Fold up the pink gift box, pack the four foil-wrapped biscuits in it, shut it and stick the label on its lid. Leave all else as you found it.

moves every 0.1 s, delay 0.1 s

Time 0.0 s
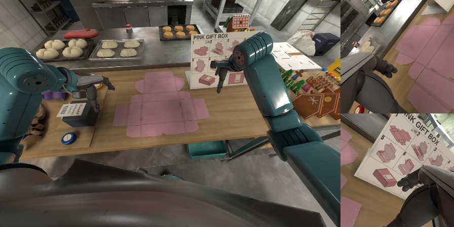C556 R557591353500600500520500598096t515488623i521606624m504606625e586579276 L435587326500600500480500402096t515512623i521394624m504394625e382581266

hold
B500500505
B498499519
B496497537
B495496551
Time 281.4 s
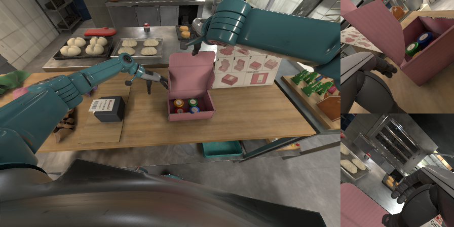C556 R524558366497590544494456590032t515523625i521570626m504570626e591530287 L484620369521598498403521489096t515512623i521394624m504394625e416565310

R500500501
hold
hold
hold
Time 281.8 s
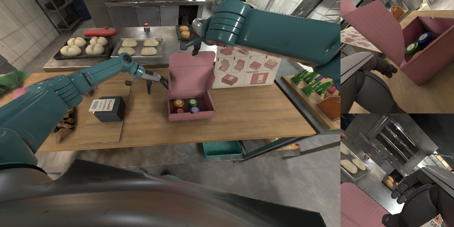C556 R524559366497590544494456590032t515523625i521570626m504570626e591530288 L484620369521598498403521489096t515512623i521394624m504394625e416565310

R499508502500499500500t500503500i500496500m500497500 L499500500500499500500
R499516504500498500500t500505500i500494500m500494500 L499500500500498500500e496496500
R499518503t500505500i500494500 L499501500
R500515501t500505500i500494500m500494500
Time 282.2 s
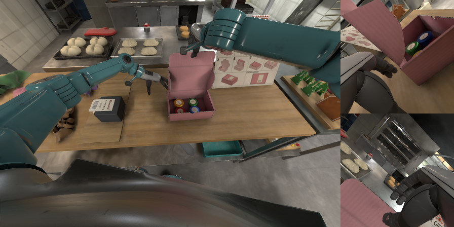C556 R523563367497590544492456590025t515526625i521566626m504566626e591532288 L484620369521598498403520487096t515512623i521394624m504394625e415564310

R500512499t500505500i500494500m500494500
R500508499t500505500i500494500m500494500
R500505500t500505500i500494500m500494500
Rt500505500i500493500m500494500
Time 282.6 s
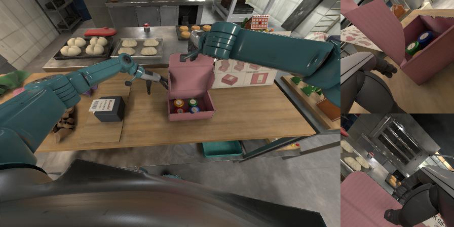C556 R523567367497590544492456590012t516532625i521559626m504559626e591535288 L484620369521598498403521487096t515512623i521394624m504394625e415564310

R500501500t500505500i500493500m500494500
Rt500505499i500494499m500494499
Rt500502500i500497499m500498499
R500501498501500500500t501510497i499492497m500497498 L501501500
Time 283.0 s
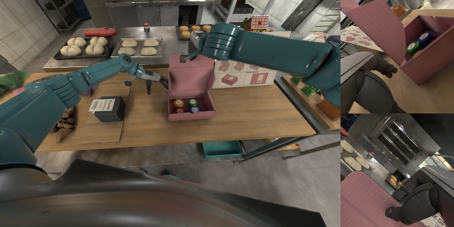C556 R523568367496590544492456590002t515536625i521553626m504552626e591536288 L484620369521598498403521487096t515512623i521394624m504394625e415564310

R501502487506500501500t502520492i498487494m500495496e510503495 L507506501
R503504476511500501500t503526488i498482492m500492496e516509492 L515510501
R504507473514500501500e516516491 L526508502
R503510476514500501500e512520492 L534503503
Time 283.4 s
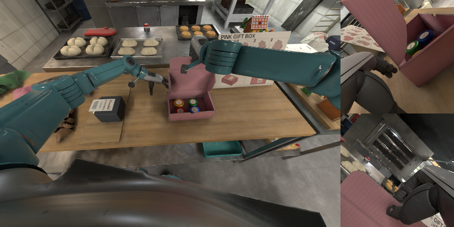C556 R524568361496585553493447584000t515539624i521552625m504552625e595537286 L488623369521598498403521487096t515512623i521394624m504394625e418565311

R502513479515500502500t502523490m501492496e510524492 L539499504
R502518480516500502500e508528492 L541500502
R503523480516500501500 L540501501
R503527480517500501500 L536501500
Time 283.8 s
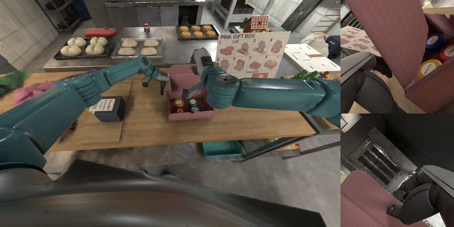C556 R524571352493569572494428569000t516540623i522552626m504553625e600547283 L505623370521598498403520487096t515512623i521394624m504394625e430565314

R503530482516500501500 L527500499
R502531487514501501500 L518500499
R501525495508501500500 L509501500
R500517501
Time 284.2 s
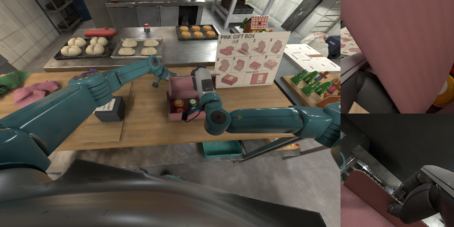C556 R525578344492550586496413550000t515542623i522553626m505554625e601560279 L515623370521598499403520487096t513513622i521394624m504394625e440565315

Lt503499501
Lt503499501
Rt503523489m500491496 Lt504498501
R500508501t501512495i499490496m500496498 L501501499
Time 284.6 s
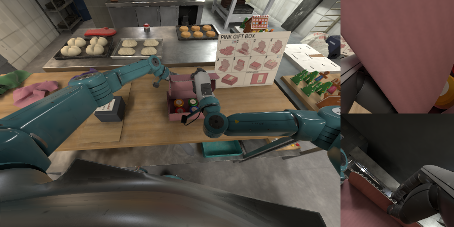C556 R525579344492549587496413549000t515540623i522553626m505553625e601562278 L515623370521598499403521487096t513513622i521394624m504394625e440565315

R498511498498502499500t499500500i500499500m501500500e495503502 L502501499500501500500t505498501
R498514497499501499500t500499500i500501500m500501500e496504501 L502501499500502500500
R499516497499497500500t500499500i500502500m500502500e502503497
R500518497497492500500t501499500i500502500m500502500 Lt504497501
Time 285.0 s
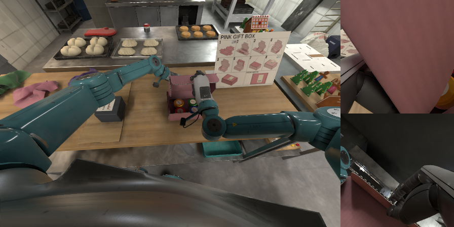C556 R525582342493549587497413548003t515538624i522555627m505555625e600563278 L515623369521598498403521489096t515513623i521394624m504394625e441565315

R502520495495490499500t501499499i500501499m500502499
R503521494495488498500t500493499i500511499m500506499
R503522493495486498500t500486499i499512497m500511499
R504523492495485499500t500479499i498519497m500513499
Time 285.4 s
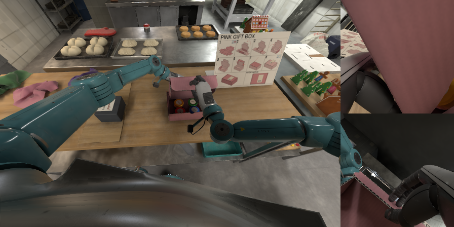C556 R525588339481552583488415551018t515531624i522564626m504565625e605562274 L515623369521598498403521489096t516511623i521394624m504394625e442565315

R505522489495485499500t500485500i499513499m500515498e517492487
R503517492495490498500t500494501i500506501 Lt503499500
R500507500497500499500t500501501i500500501
R497495506499509500500m501498500
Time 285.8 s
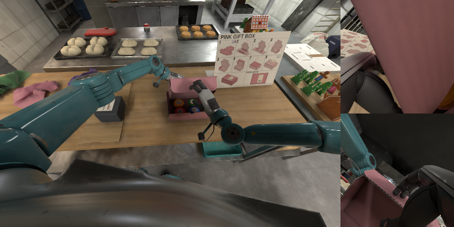C556 R526594335469556577479417552052t515515624i521579625m504586624e612560269 L515623369521598498403521489096t516511623i521394624m504394625e441565315

R495483510501515500500i500498500m501495501 Lt502500500
R494475512501518500500i500497500m500495501
R494473513499519500500i500496500m500495501e472500523 Lt502500499
R496467513498515500500m499496501e478490521
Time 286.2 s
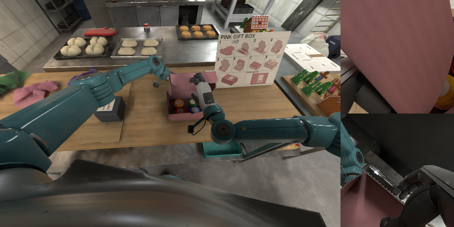C556 R525586340485555582491416554048t515517624i521578625m505580625e606562274 L516623369521598498403521489096t516511623i521394624m504394625e441565315

R499456511499508499500e491479514 Lt503500499
R501454507495502500500e502472507 Lt500499500
R502463503488499501500i500501500m500499500e506469504 Lt500497501
R501473501483499502500 Lt501497501
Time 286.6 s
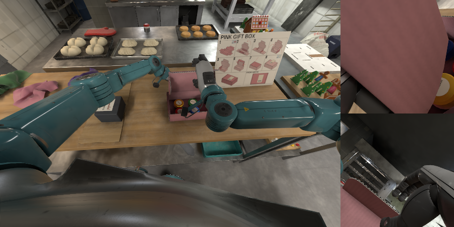C556 R525570343494560580497420560045t515517624i521575625m504577625e601554280 L515623369521598498403521489096t517510622i521394624m504394625e441565315

R501479501481499502500 Lt503498501
R500482500480498502500 Lt501499500
R501484500480498502500 Lt499500500
R501486503480498502500e501474500
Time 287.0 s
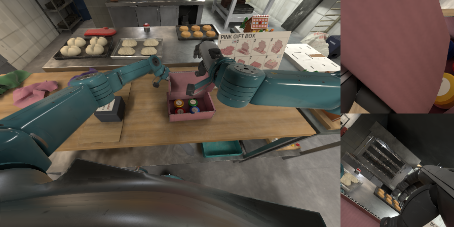C556 R525561343490579560497440580045t515517624i521577625m504577625e603543281 L515623369521598498403521489096t519508623i521394624m504394625e441565315

R500490508481499502500e497477502 Lt498500500
R499495512481499502500
R499500517480498502500
R499502520480498502500
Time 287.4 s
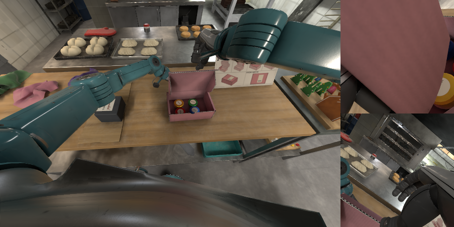C556 R525558346487593535497464593045t515517624i521577625m504577625e602534282 L515623369521598498403521489096t517507623i521394624m504394625e441565315

R499504521481498502500
R499504521481499502500
R499505522481499502500
R499508521482499503500
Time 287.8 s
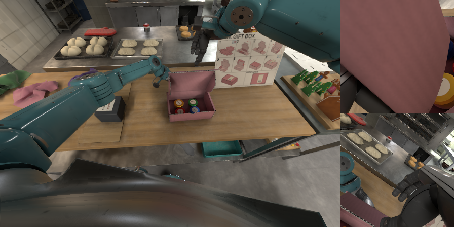C556 R524560354483598507496492600045t515517624i521577625m504577625e595531286 L515623369521598498403520489096t516507623i521394624m504394625e441565315

R499513520483499502500
R500513515487499501500
R500507507
Lt499501500
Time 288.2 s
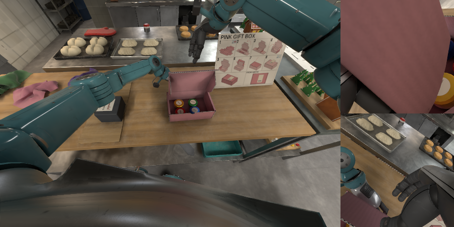C556 R524565360480597485493514599045t515517624i521577625m504577625e584531290 L515623369521598498403521489096t516507623i521394624m504394625e441565314

Lt499503500
Lt499504500
hold
Lt500502499
hold
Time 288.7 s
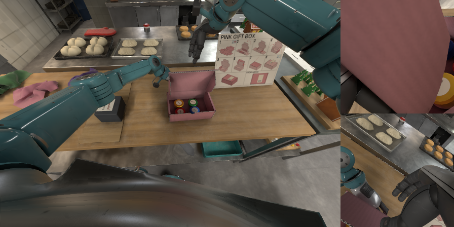C556 R524565360480597485494514599045t515517624i521577625m504577625e584532291 L515623369521598498403521489096t515512623i521394624m504394625e441565315

R500504499
R500515494500499500500 L499500498500499500500t500500501
R500523490500498500500e512510496 L498500497500498500500
R500520493
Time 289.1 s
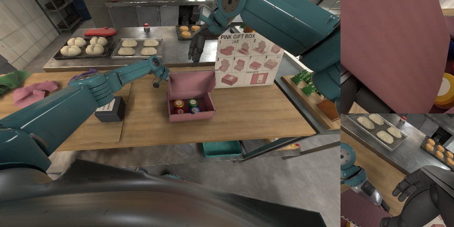C556 R524569358481597485493514599045t515517624i521577625m504577625e585533290 L515623369521598498403520488096t515513623i521394624m504394625e441565314

R500514496
R500512494
R501513491
R501515491t499499500
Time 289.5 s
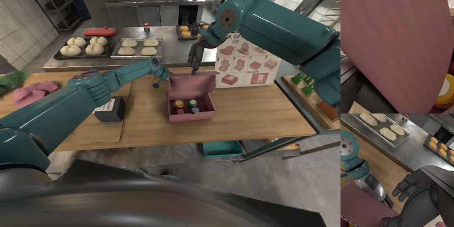C556 R524575356481597485492514599045t515517624i521577625m504577625e588536289 L515623368521598498403521487096t515512623i521394624m504394625e439565314

R501515493
R500516494
R501516496t499501500
R501516498
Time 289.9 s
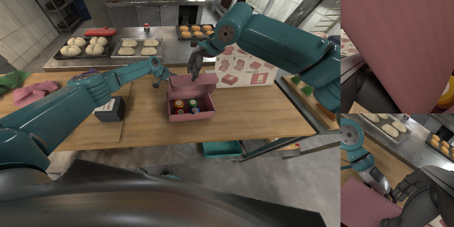C556 R524581353481597485492514599047t515515625i521577625m504577625e591539288 L515623368521598498403521487096t515512623i521394624m504394625e439565315

R500516500
R500516501t499503500
R500515500501500500500
R500516492504500501500
